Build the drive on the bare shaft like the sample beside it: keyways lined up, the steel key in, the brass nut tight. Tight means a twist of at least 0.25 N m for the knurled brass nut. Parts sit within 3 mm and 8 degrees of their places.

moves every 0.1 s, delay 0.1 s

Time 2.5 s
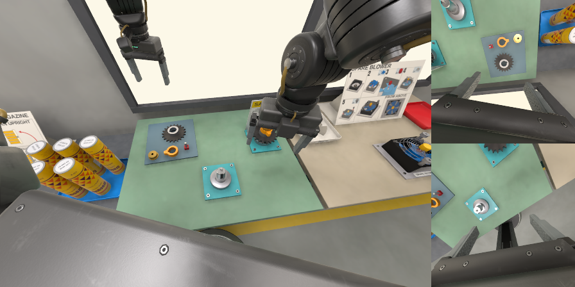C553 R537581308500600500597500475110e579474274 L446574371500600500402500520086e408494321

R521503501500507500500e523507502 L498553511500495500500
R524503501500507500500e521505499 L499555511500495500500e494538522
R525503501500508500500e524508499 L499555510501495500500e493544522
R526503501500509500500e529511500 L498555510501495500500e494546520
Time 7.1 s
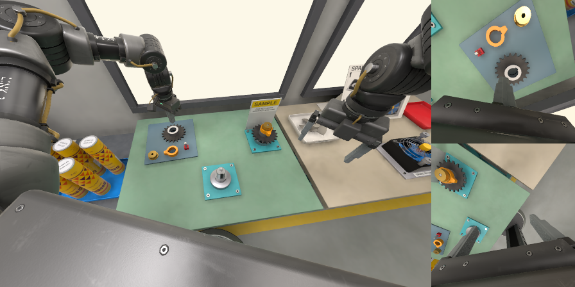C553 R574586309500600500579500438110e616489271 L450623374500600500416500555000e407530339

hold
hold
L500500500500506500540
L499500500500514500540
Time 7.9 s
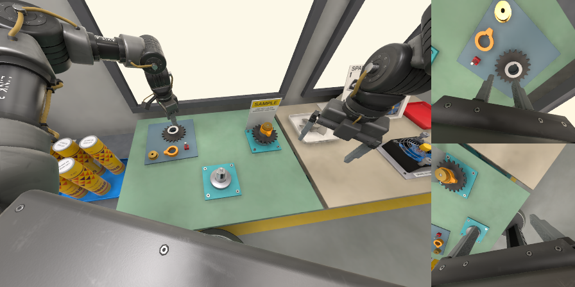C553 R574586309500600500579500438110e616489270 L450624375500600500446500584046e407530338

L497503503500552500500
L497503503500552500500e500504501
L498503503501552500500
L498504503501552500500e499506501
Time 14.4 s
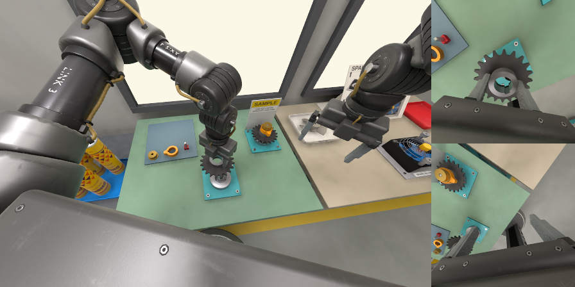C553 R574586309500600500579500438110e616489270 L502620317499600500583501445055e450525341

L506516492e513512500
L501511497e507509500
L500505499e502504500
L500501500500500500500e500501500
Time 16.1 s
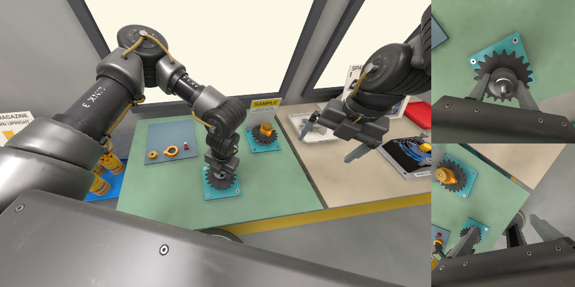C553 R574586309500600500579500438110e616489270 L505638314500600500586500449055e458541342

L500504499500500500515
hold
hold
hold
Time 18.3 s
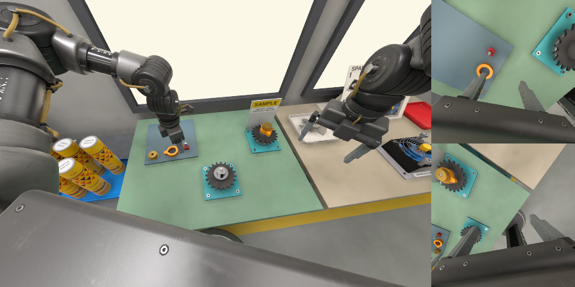C553 R574586309500600500579500438110e616489270 L459626343500600499544499410070e404531338

L477522514500508501500
L486520509500505500500
L493516504
L498511502501501500500
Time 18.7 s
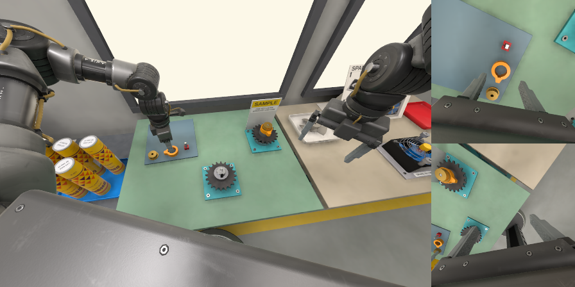C553 R574586309500600500579500438110e616489270 L449635350500600499532499405070e397537336

L500506500
L500503499
L500501500
hold
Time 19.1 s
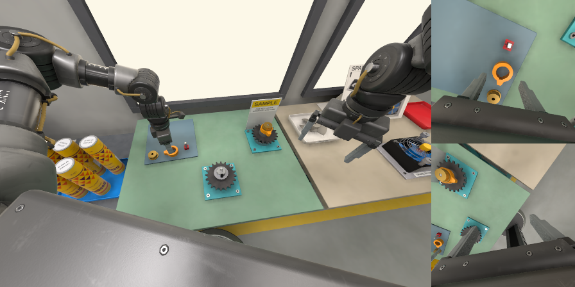C553 R574586309500600500579500438110e616489270 L448638350500600500532500405070e397539336

hold
hold
L501507500
L501515501
L500524501
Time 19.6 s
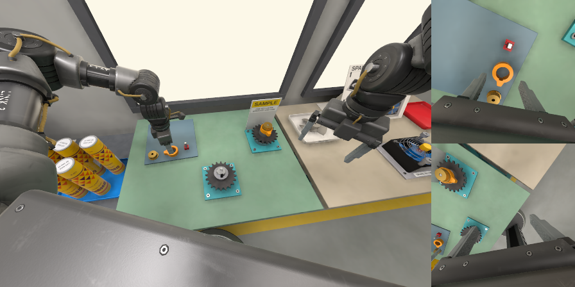C553 R574586309500600500579500438110e616489270 L448640350500600500532500405070e397540336

L500528501
L500525500
L500517500500500500460
L500509500500500500460
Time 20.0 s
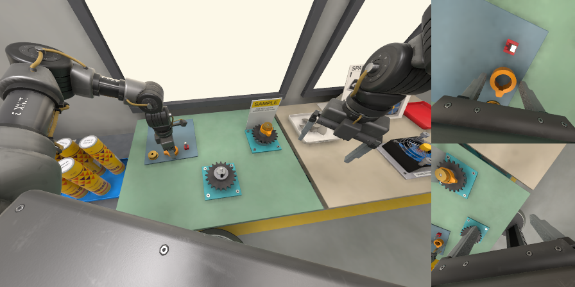C553 R574586309500600500579500438110e616489270 L448650350500600500532500405070e399547337

L500504499500500500460
L500501500500500500460
L500500500500500500460
L500500500500500500490
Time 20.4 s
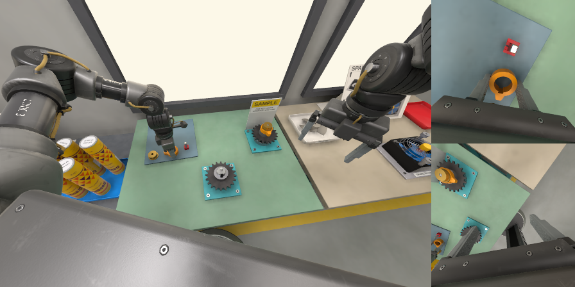C553 R574586309500600500579500438110e616489270 L448652351500600500532500405053e399548338

L500500500500500500490
L500500500500500500490
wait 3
L500493500
L500483500
L500467500e494475496
L502454498500499500500e496467495
L510447493500493500500e499463495
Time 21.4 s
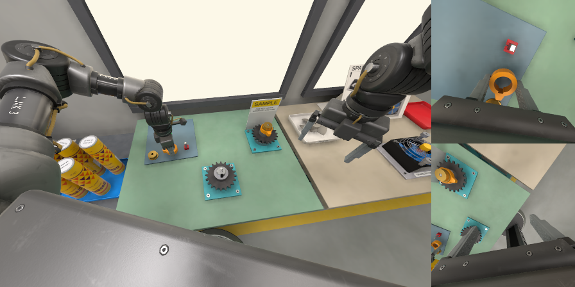C553 R574586309500600500579500438110e616489270 L448647350500600500532500405053e398544337

L519449487500486500500
L532459480500477501500
L542469474499471501500
L549480470499466500500
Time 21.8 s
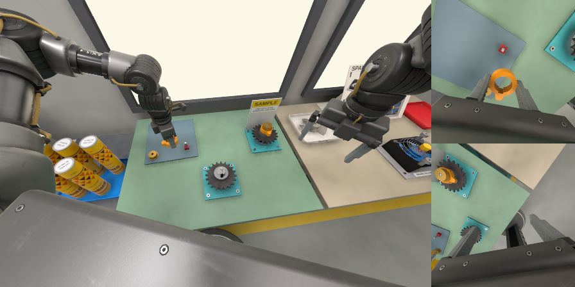C553 R574586309500600500579500438110e616489270 L455625346500600501548500412053e401531336

L551487468499464500500e549489512
L552493467500463500500e556491511
L552497467500462500500e559494509
L552499467500462499500
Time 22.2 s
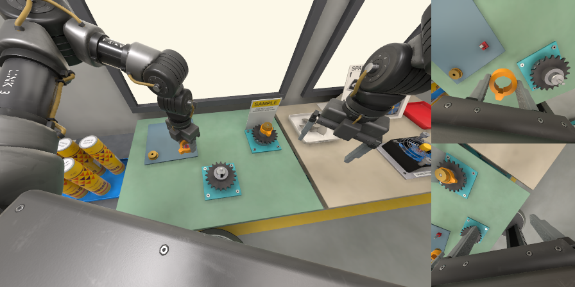C553 R574586309500600500579500438110e616489270 L475619333500600500584500445053e420526341

L552500468500463499500
L548504470500465500500
L543509473499469500500
L532515479500477499500
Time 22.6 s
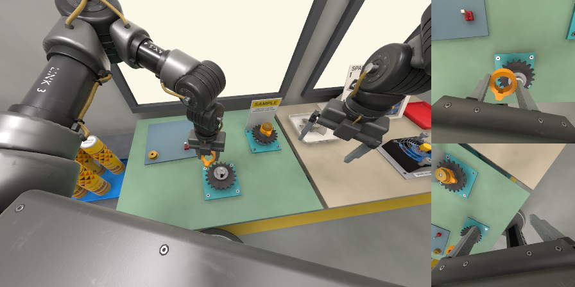C553 R574586309500600500579500438110e616489270 L495620321500600500600500493053e444526342

L520519487500485499500
L508518495500492499500
L502513499
L500508500
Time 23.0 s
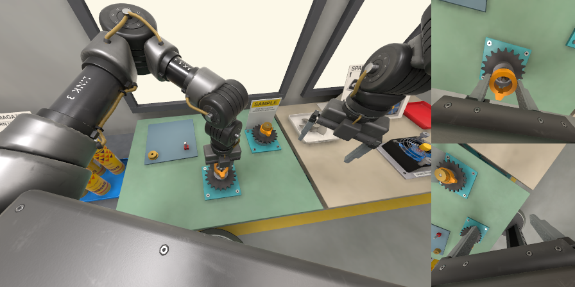C553 R574586309500600500579500438110e616489270 L505626315500600500599500517053e456533342

L500504499
hold
hold
hold
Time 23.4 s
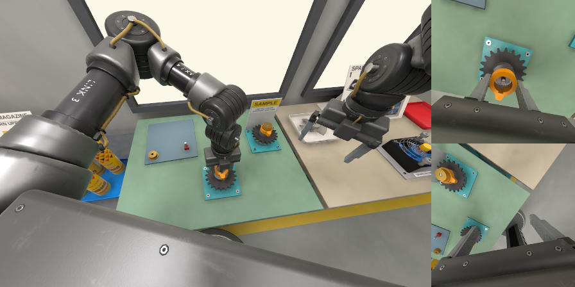C553 R574586309500600500579500438110e616489270 L505629314500600500598500518053e457535342

hold
L500503500
L501506499
L501508499
L500509500e504503499
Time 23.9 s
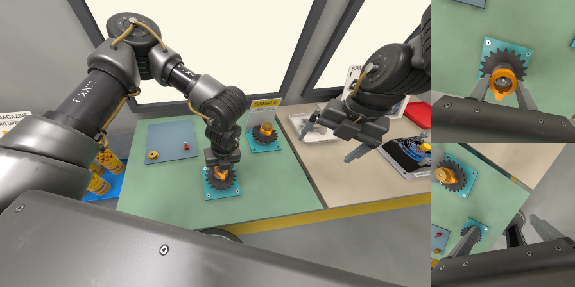C553 R574586309500600500579500438110e616489270 L505630314501600500598500518053e457536342

L500510500e504505499
L500510499
L500506499
L500503499500500500517
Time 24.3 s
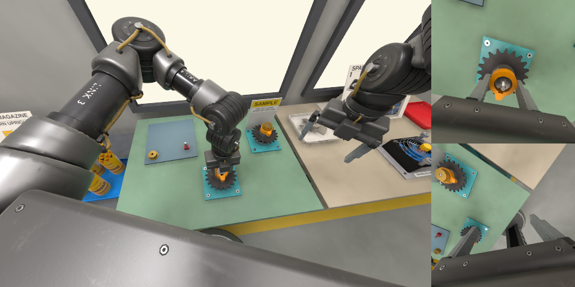C553 R574586309500600500579500438110e616489270 L505633314500600500598500518053e458538342

hold
L500501499
hold
hold
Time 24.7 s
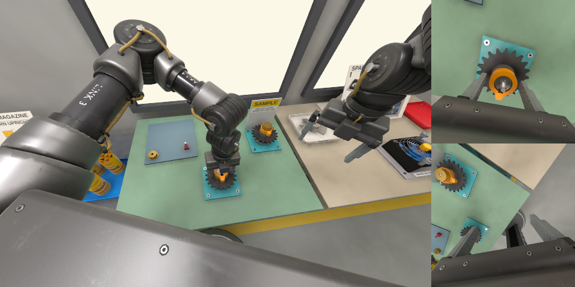C553 R574586309500600500579500438110e616489270 L505634314500600500598500518070e458538342

hold
L500493500
L499485501
L496475504
L490470510
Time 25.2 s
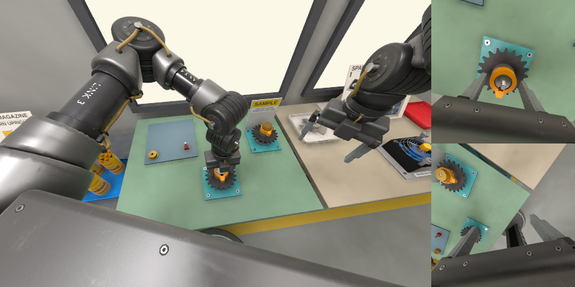C553 R574586309500600500579500438110e616489270 L505633314500600500598500518070e458536342

L478473522
L468481532499500500460
L462491539499499500460
L459498541500499500460
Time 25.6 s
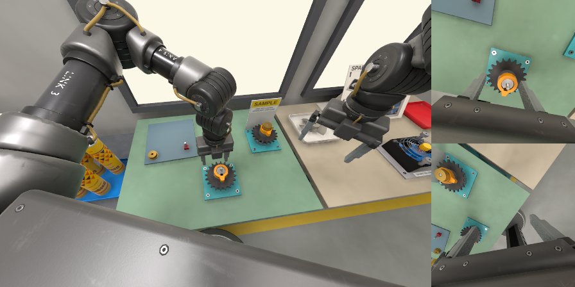C553 R574586309500600500579500438110e616489271 L497621322500600500598500518070e445528343

L459502541500500500463e453500498
L460504541
L461508540
L461512539501499501500
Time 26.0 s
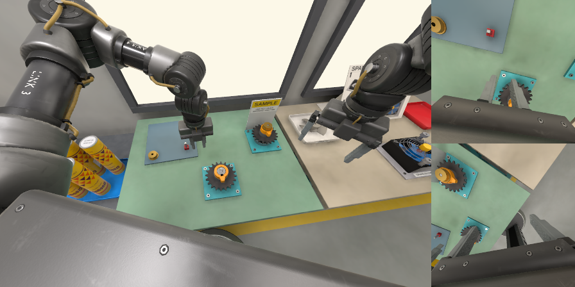C553 R574586309500600500579500438110e616489270 L481622339501600499598500518026e425529342

L465517535
L471521529
L481522520
L489521512
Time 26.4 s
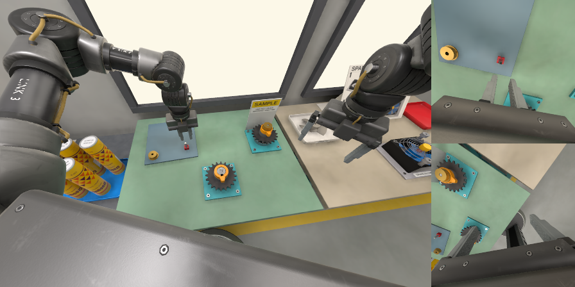C553 R574586309500600500579500438110e616489270 L467628353500600500598500519026e414534341

L495516505
L498512502
L499507500
L500504500
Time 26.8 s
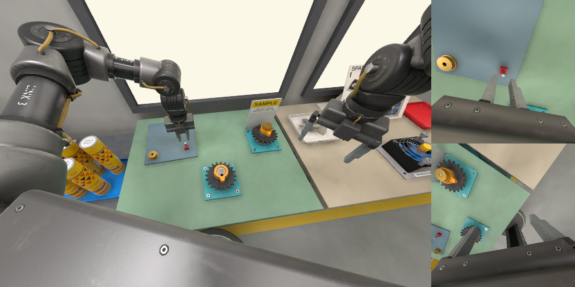C553 R574586309500600500579500438110e616489270 L464635357500600500598500519026e412539341

hold
hold
hold
L500504499
L500509499e502503501
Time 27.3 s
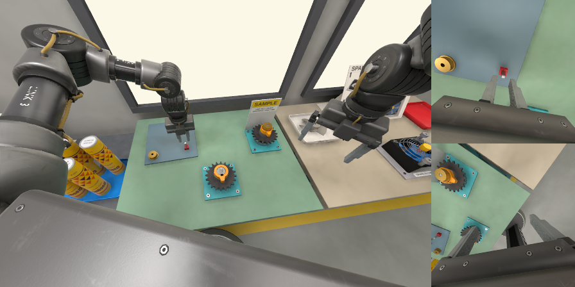C553 R574586309500600500579500438110e616489270 L464636357500600500598500519026e412540342

L500514499e502505501
L501515500500499499500
L500513500
L500509500500500500474
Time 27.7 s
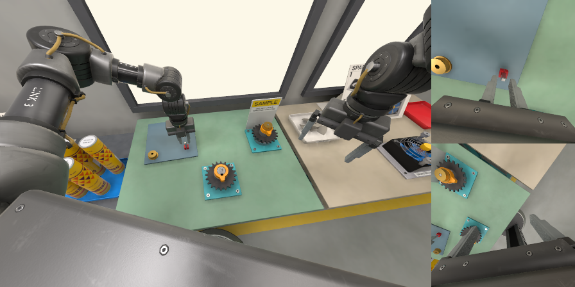C553 R574585309500600500579500438110e616488270 L464640356500600500598500519026e413541342

L500505499
L500502500500500500500
hold
L500500500
